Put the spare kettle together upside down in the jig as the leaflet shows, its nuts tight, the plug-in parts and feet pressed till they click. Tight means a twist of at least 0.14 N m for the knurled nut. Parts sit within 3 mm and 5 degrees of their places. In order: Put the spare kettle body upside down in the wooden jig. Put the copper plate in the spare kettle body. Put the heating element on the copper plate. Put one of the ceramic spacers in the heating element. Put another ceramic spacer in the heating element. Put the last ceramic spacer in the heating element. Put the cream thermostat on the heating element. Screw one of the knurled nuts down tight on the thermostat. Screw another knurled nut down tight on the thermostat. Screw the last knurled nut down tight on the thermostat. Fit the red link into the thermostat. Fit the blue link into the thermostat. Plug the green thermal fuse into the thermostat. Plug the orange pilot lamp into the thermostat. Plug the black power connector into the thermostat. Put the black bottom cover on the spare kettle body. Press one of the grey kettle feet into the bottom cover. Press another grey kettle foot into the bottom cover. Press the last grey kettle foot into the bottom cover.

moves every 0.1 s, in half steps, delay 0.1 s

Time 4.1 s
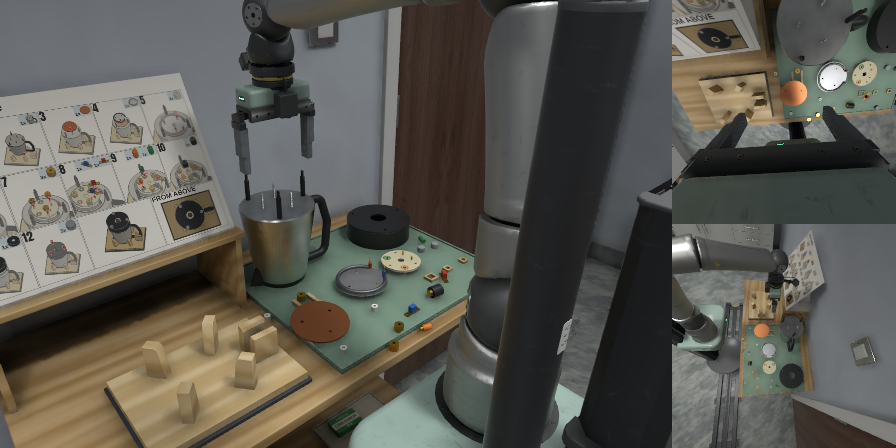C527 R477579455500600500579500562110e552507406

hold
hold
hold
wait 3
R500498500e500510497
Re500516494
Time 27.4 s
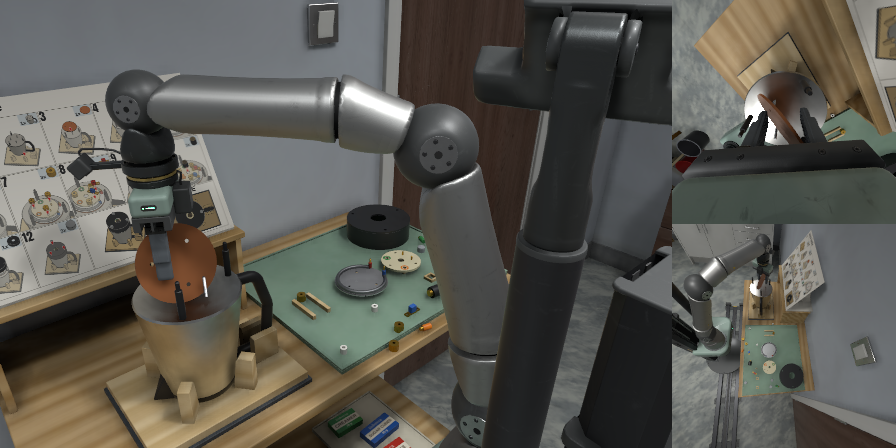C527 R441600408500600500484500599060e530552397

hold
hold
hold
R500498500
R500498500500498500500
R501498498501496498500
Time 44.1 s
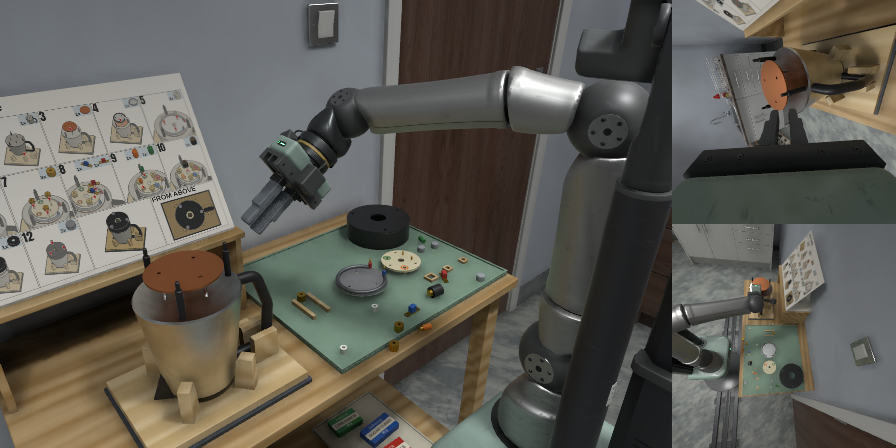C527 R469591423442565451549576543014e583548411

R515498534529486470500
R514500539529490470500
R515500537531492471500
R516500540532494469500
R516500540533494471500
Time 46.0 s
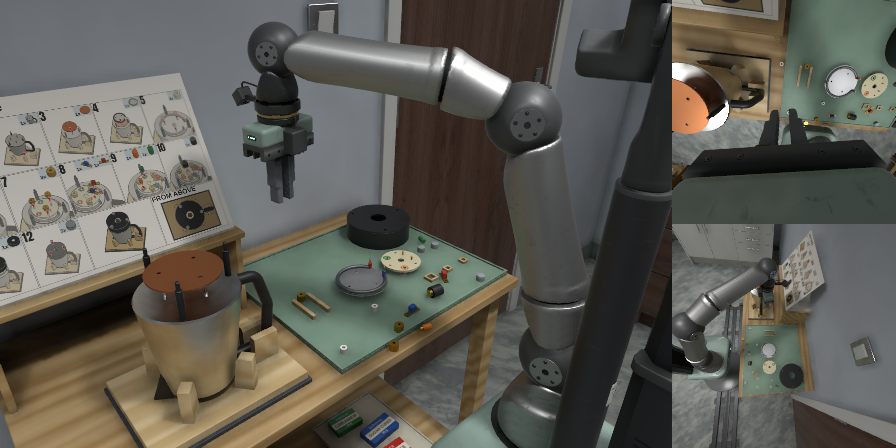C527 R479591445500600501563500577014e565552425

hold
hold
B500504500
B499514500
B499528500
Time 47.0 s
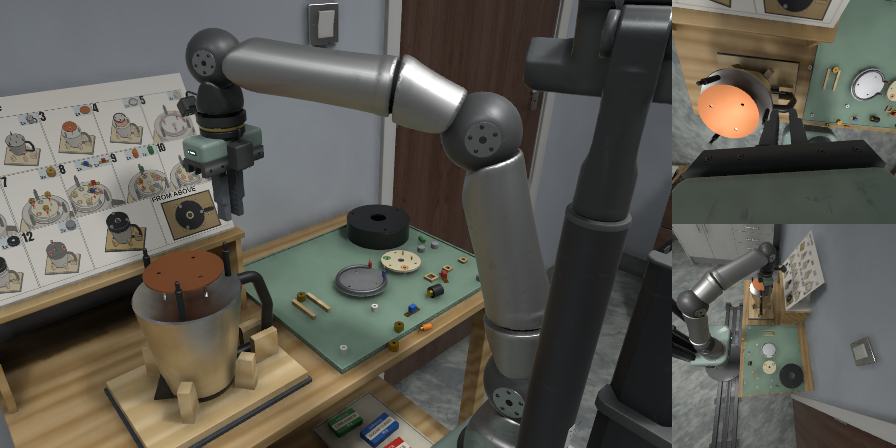C527 R453591423500600501563500578014e541552405

B499549500
B500539500
B499527500
B499513500
hold
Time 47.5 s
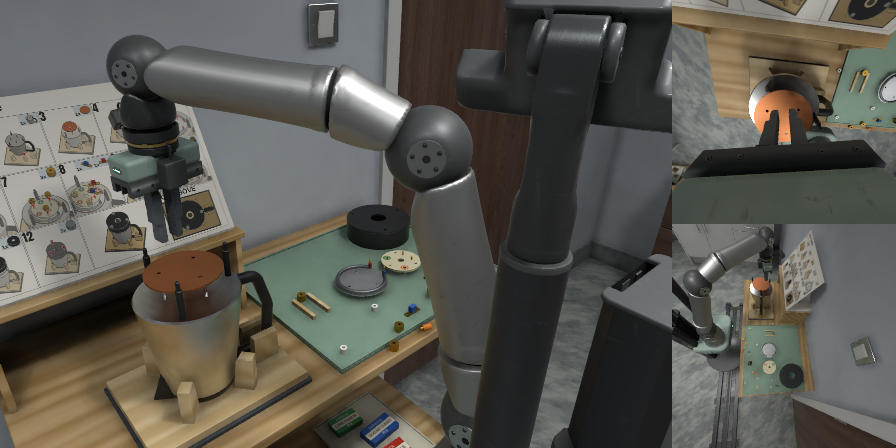C527 R440591413500600501563500578014e526552393

hold
hold
hold
hold
R500506500500500500540
R498512499500500500540
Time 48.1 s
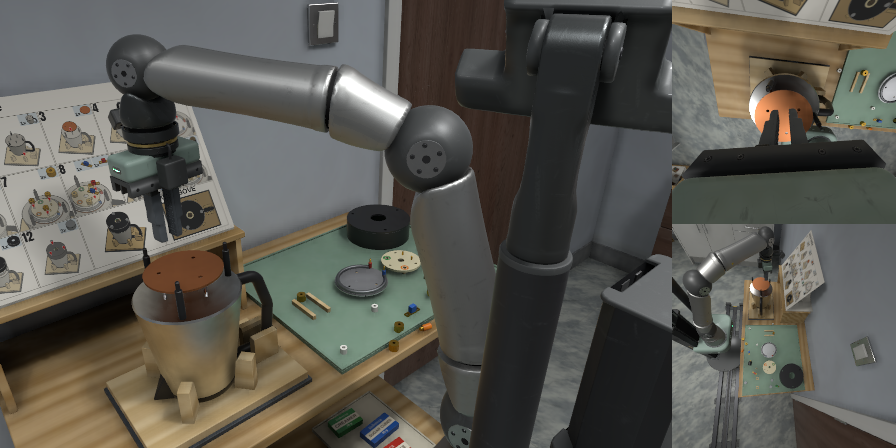C527 R441591414500600501563500577025e527552393

R498516499500500500540
R498518499500500500540
R498520499500500500540
R498520499500500500517
R498520499
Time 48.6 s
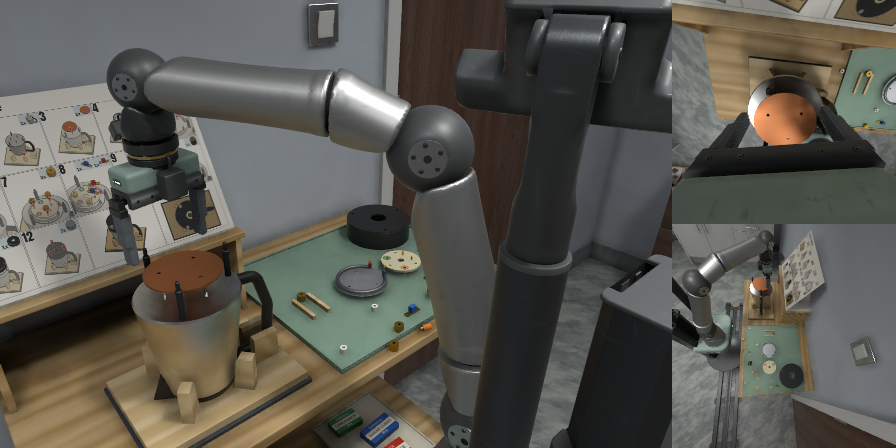C527 R440596413500600501563500578110e527552393

R498520499
R501524498498500499500
R505526497
R508518494
R511506491
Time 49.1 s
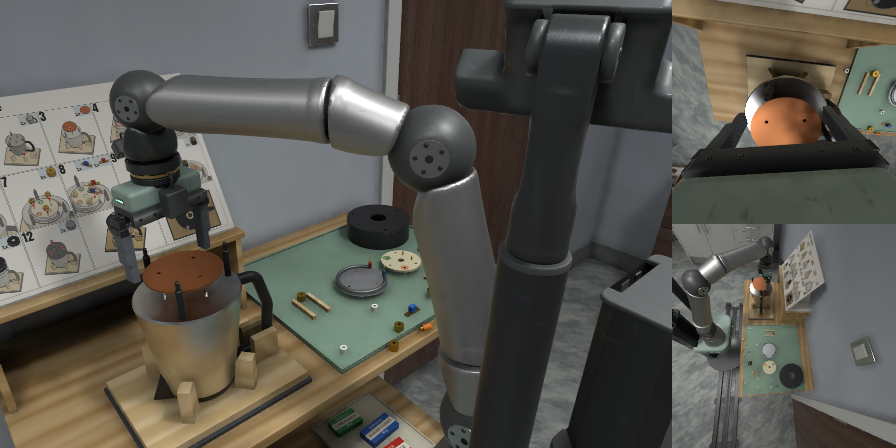C527 R441602413500600500563500577110e529551392

hold
hold
hold
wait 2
R502500501
hold
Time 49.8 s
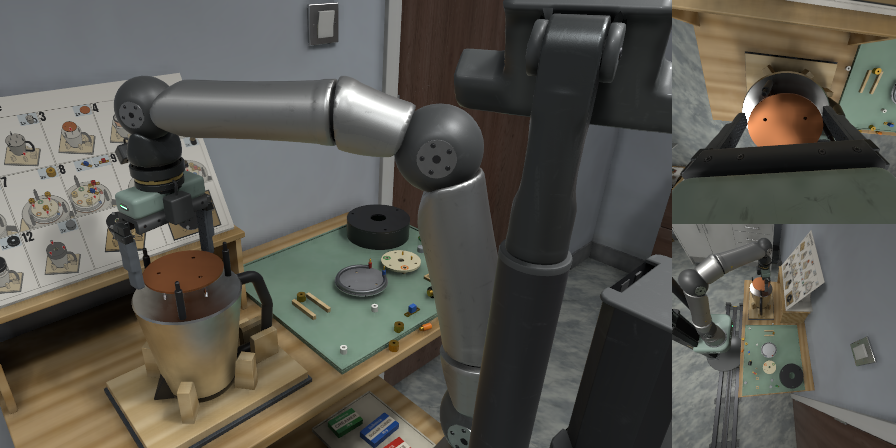C527 R442603412500600500563500578110e529551391

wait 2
R500498500500500500460
R500498500500500500460
R500500500500500500460
R500500500500500500490
R500494500500500500490
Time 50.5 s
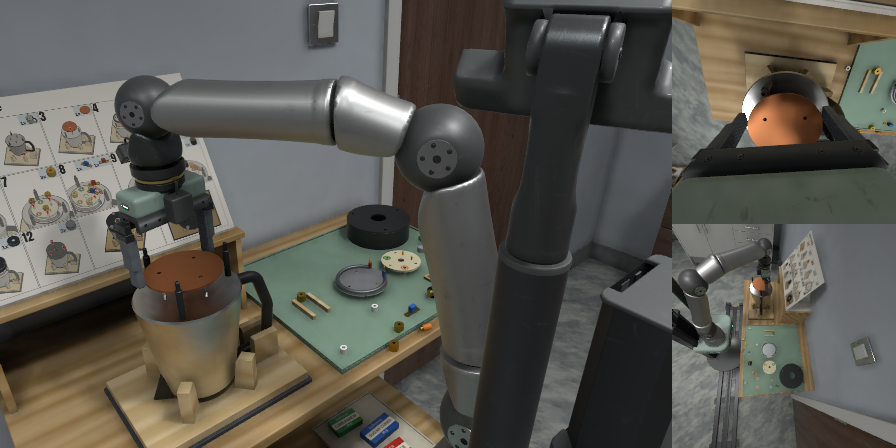C527 R442602412500600500563500577108e530551391

R500484500500500500490
R501474498
R501468498
R500468500
R500470500
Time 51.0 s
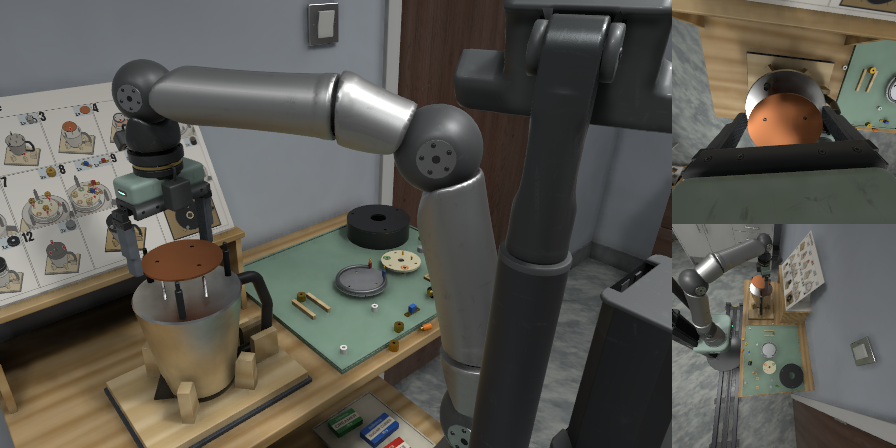C527 R442595412500600500563500578108e529551391

R500480500
R500492500
hold
hold
R500498500500494500500
R498498499500484500500
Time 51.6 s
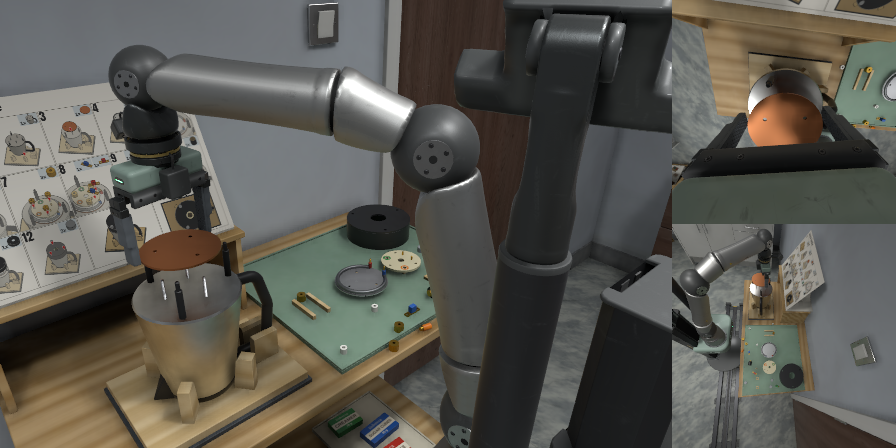C527 R442593412500600500562500579108e528551392

R497498495500472500500
R497498492500460500500
R497498492500450500500
R497498492500444500500
R498500490498442499500
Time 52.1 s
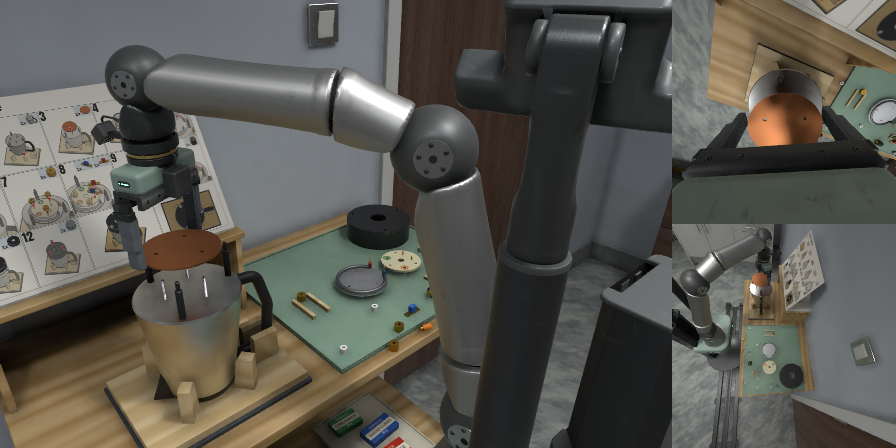C527 R441593410500600500531500595108e528551392

R499500489498442499500
R501498490500442500500
R502498489500442500500
R502498489500442500500
R502498491500444500500
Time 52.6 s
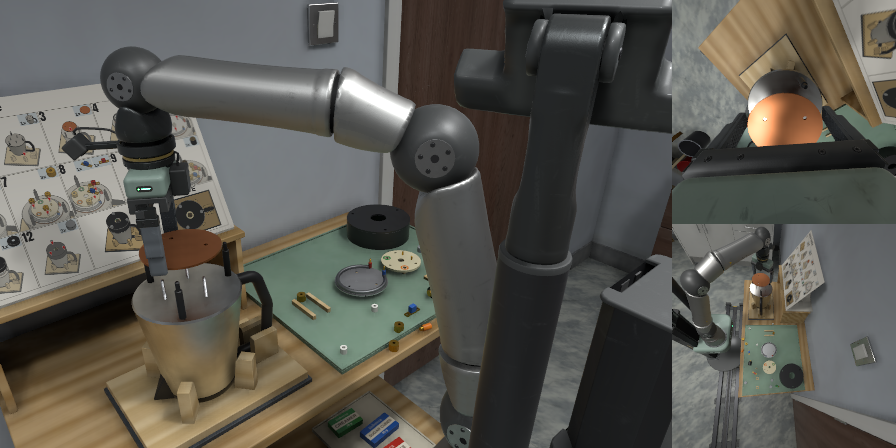C527 R441594407500600500474500597108e529551392

R505498491500444500500
R508498491501442498500
R507498492501442498500
R507500492500442500500
R508500494500442500500
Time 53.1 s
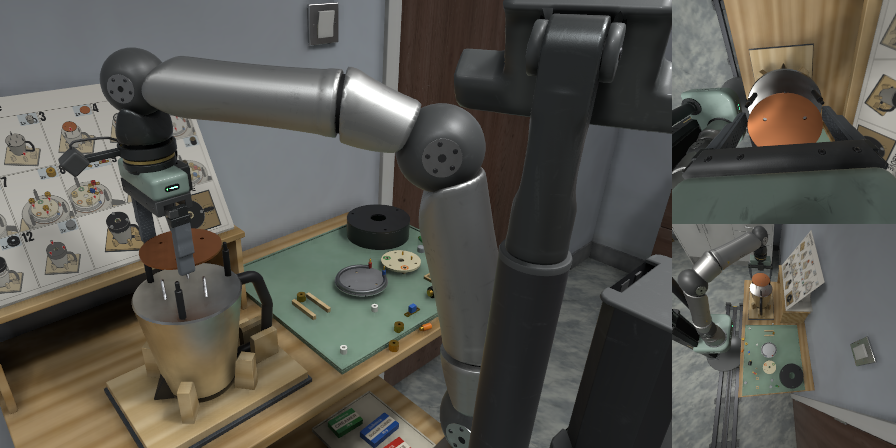C527 R442593405500600500427500568108e530551391

R511498494500442500500
R510498495500442500500
R511498496501442498500
R511502499503444500500
R510506498502448501500
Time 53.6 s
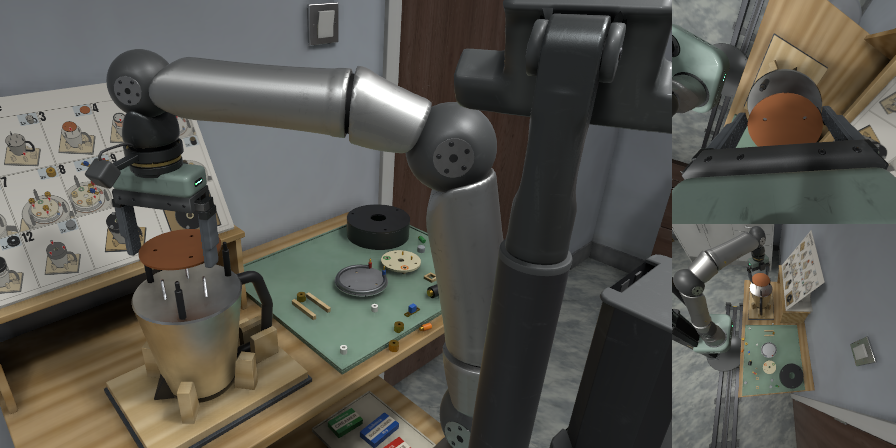C527 R445594404500600501401500513108e534550389

R508516499500458500500
R504526501500470500500
R504528501500480500500
R503522500500488500500
hold
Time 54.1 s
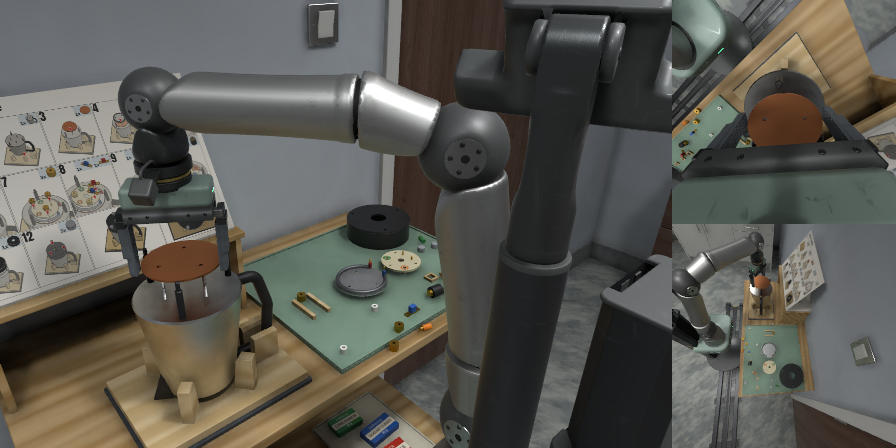C527 R447600403500600501401500486108e536549387

R500502500
hold
hold
R500502500502498501500
R500508500
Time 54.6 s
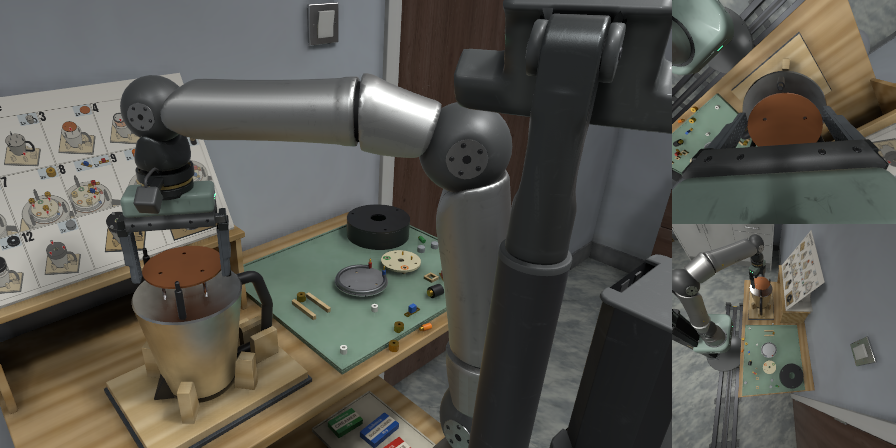C527 R447601403499600501401499485108e536549387

R501510498
R500508500501500498500
R500506500
R500506500
hold
